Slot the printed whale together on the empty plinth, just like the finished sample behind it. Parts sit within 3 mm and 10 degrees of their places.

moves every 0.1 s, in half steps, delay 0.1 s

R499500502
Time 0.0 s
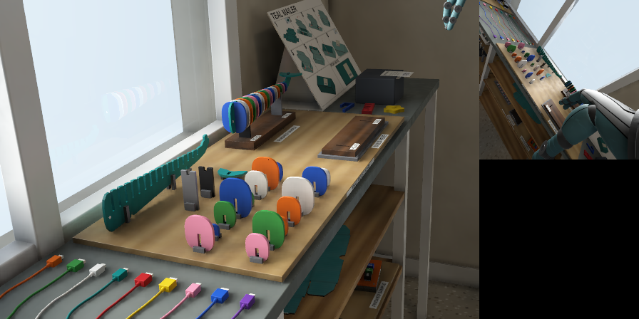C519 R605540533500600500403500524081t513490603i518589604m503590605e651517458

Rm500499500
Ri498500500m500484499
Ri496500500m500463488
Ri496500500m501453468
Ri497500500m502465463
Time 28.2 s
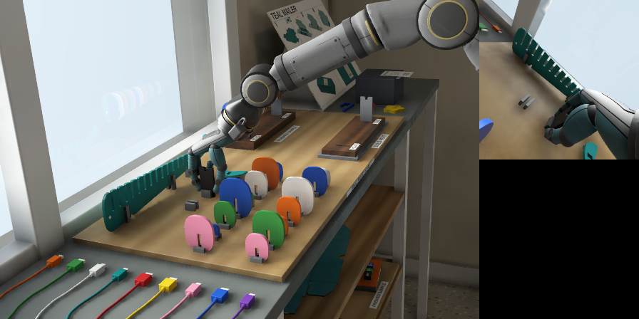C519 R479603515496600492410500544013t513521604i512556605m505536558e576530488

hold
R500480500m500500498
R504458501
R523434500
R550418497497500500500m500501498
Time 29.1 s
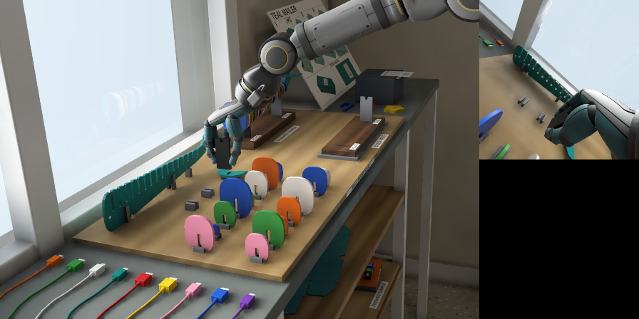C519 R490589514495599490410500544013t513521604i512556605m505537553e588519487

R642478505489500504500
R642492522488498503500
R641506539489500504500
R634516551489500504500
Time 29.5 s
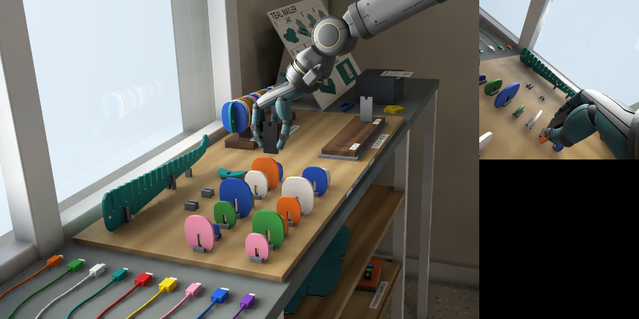C519 R512584514492598484410500544013t513521604i512556605m505537553e607509483

R621524572489500504500
R606528592486500505500
R592530610486500505500
R581530622488500506500
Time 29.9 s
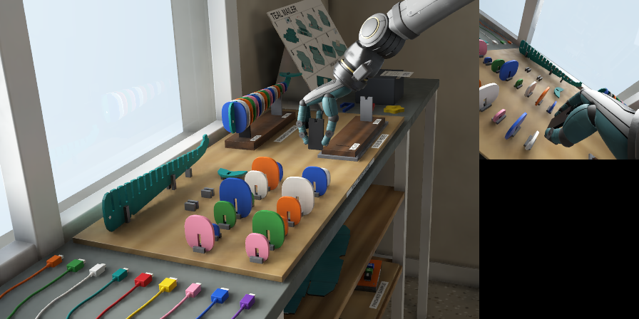C519 R532587524489597478410500544013t513521604i512556605m505537553e615507481

R568528629489500504500
R557528633489500504500
R546526635490500503500
R539526627492500504500e494546598
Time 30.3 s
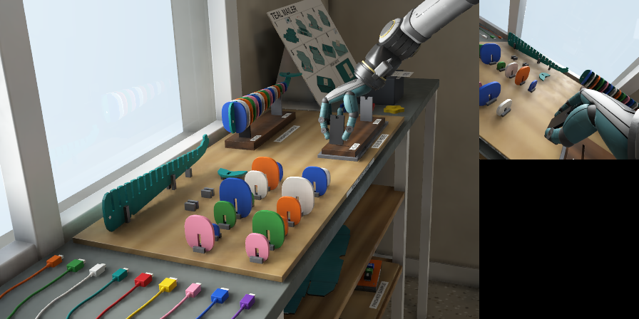C519 R543591544487595471410501544013t513521604i512556605m505537553e614510493

R531528601495500504500
R521530568
R511524538499500502500
hold
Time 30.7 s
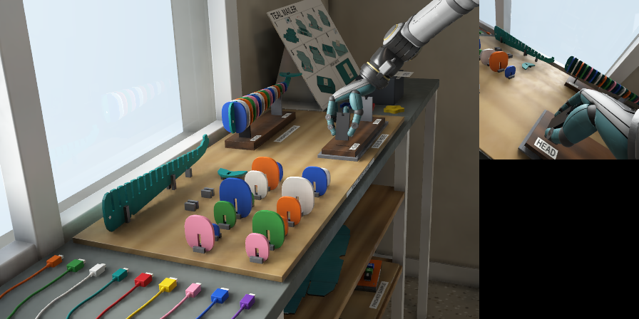C519 R549596561485593467410501544013t513521604i512556605m505537553e613517506

hold
hold
hold
hold
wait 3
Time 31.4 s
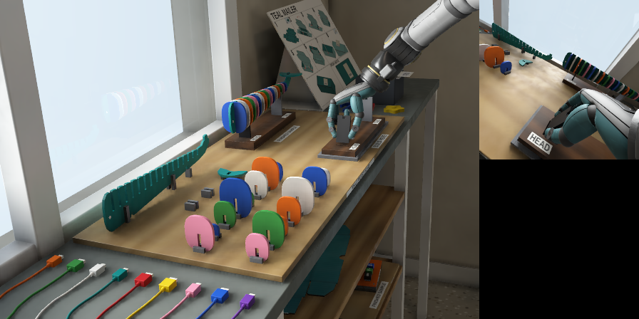C519 R549598564485593467410501544013t513521604i512556605m505537553e612518509

R498500499
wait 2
R497504498
R498508496502498501500
R498510496
R500510497
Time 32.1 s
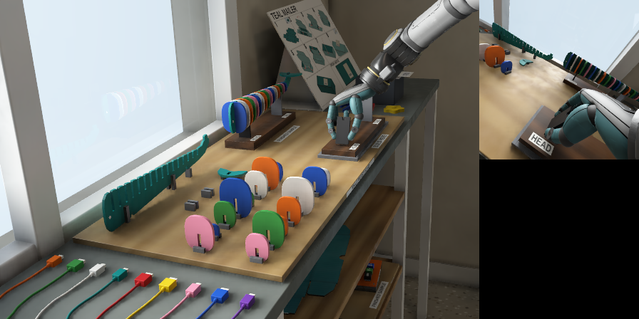C519 R549599563485593468410500544013t513521604i512556605m505537553e612518509

R500506503
R502504507
R502502504504500498500
R502502501508500496500
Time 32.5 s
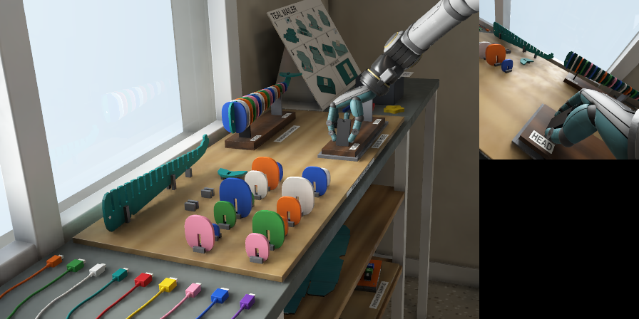C519 R549600563484593468410500543013t513521604i512556605m505537553e612518509

R498500499513500492500
R498502496516500492500
R496502495517500490500
R496502495517500490500
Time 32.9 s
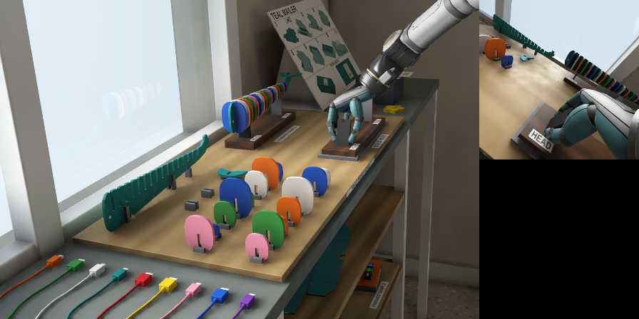C519 R549600563488596474410500543013t513521604i512556605m505537553e612517507

R496502495517500490500
R496502495517500490500
R496504495516500492500
R496502495515500494500
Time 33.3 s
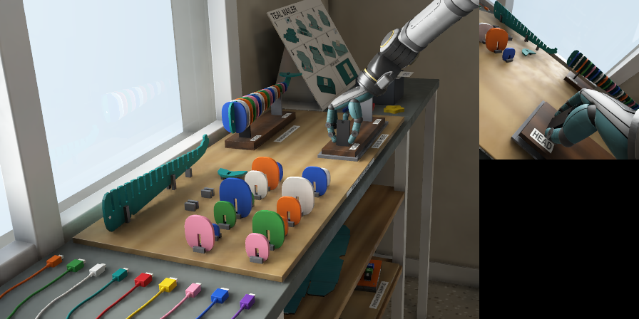C519 R549600563493598484410500543013t513521604i512556605m505537553e612515504

R496504495512500494500
R496502495509500494500
hold
R498502499504500498500
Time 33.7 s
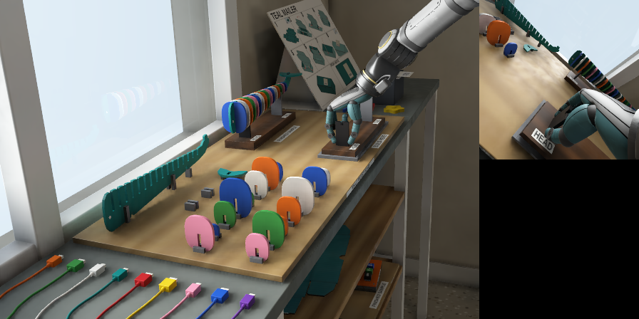C519 R548600562496599491410500543013t513521604i512556605m505537553e611514501

hold
hold
hold
R499506502
R499508502
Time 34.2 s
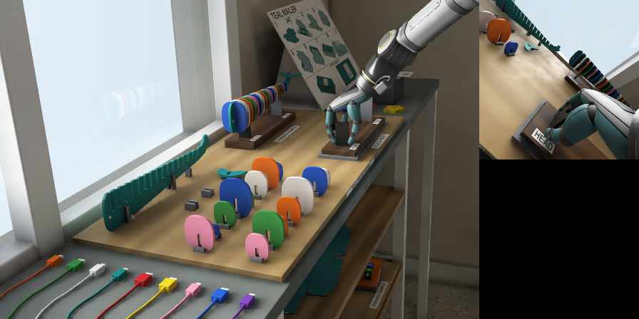C519 R548600562496600492410500543013t513521604i512556605m505537553e611514501

R500506503
R500502503t500511497i502489497
Rt500504499i501496499
R499500502t500499500i500501500
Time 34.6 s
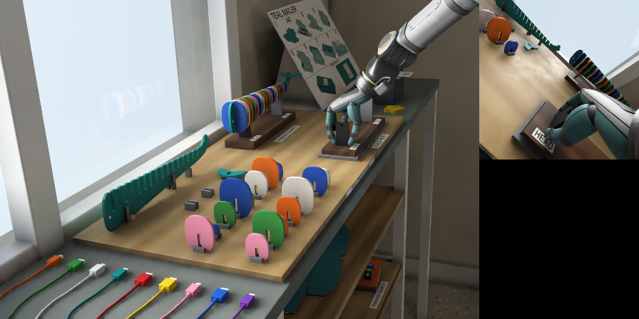C519 R548601562496600492410500543013t513521604i512556605m505537553e611514501

Rt500499500i500501500
Rt500498500i500502500
Rt500498500i500502500
Rt500496500i500505500m500500501
Rt500496500m500499505
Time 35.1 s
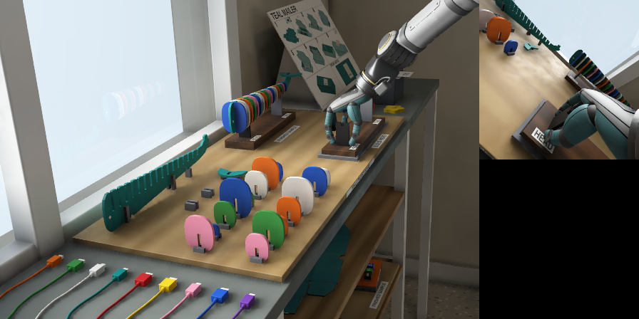C519 R548601562496600492410500543018t513518604i512559605m505537553e611514501

Rt500498500m500498506
Rm500499506
R500496500t500498500i500503500m500500505
R502484501t500497500i500504500
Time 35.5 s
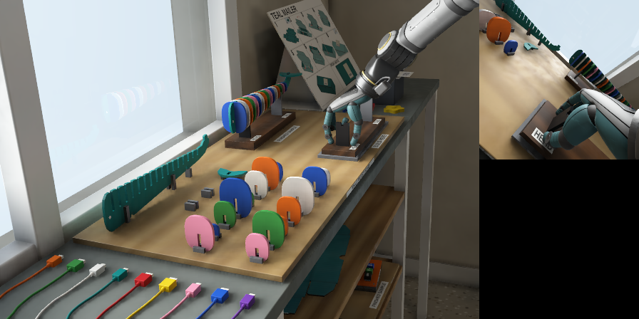C519 R548601562496600492410500543022t513515604i512563605m505536559e611514501

R504468501i500503500m500501502
R504458501
R504458498
R500472490
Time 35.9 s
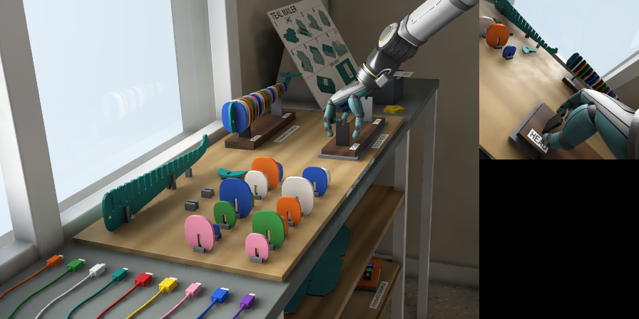C519 R549596562496600492410500543026t512513604i512566605m505537562e612513499

R499486482
R498496483
R497498488
hold
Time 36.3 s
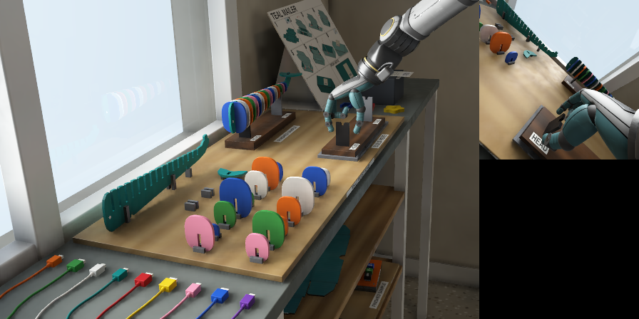C519 R549594560496600492410500543027t512512604i512566605m505537562e613511496

hold
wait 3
R500506500501502498500
R500512500
R501516498
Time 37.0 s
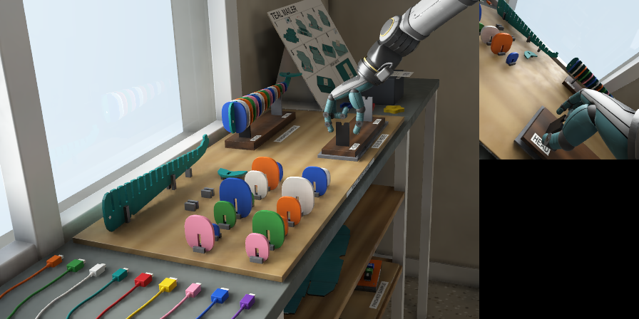C519 R549594559496600492410500544027t512512604i512566605m505537562e613511496

R502518501
R502518501
R502522501
R503524500
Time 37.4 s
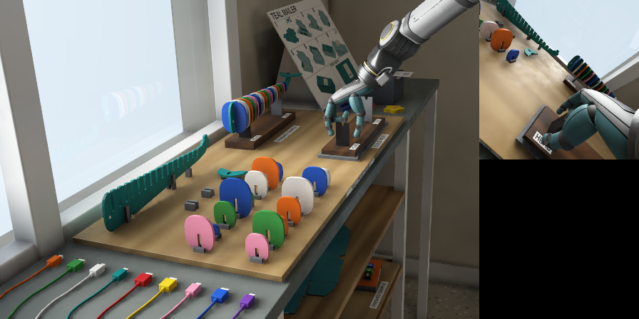C519 R549596559497600493410500544027t512512604i512566605m505537562e612511497

R503524500
R501520498
R501520498m499499502
hold
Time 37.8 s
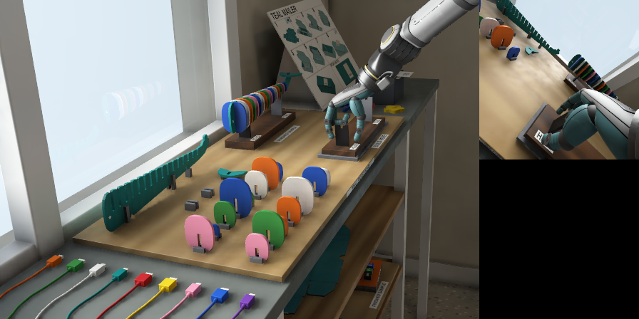C519 R549597560496600494410499544027t512512604i512566605m505537561e612512497

hold
R501520498m500500503
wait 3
R504520498
R505520496
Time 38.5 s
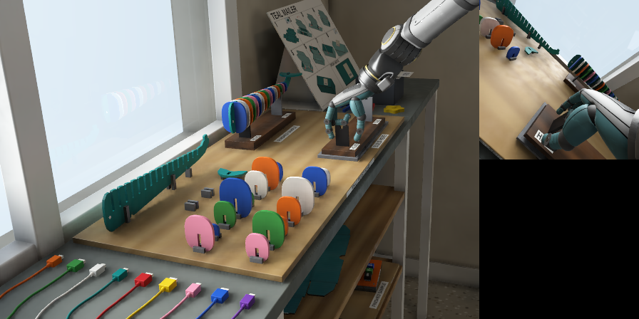C519 R549597560495600494410498544026t512512604i512566605m505536561e613512497

Rm500500503
hold
R504520498m501500503
hold
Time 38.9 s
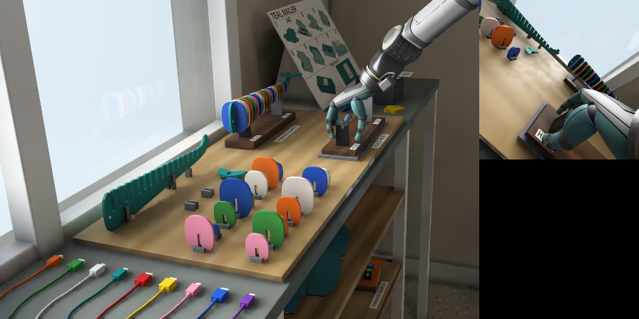C519 R550597559495600495410498544026t512512604i512566605m505536562e613512497

hold
hold
hold
R501500498m500501502
R500478497
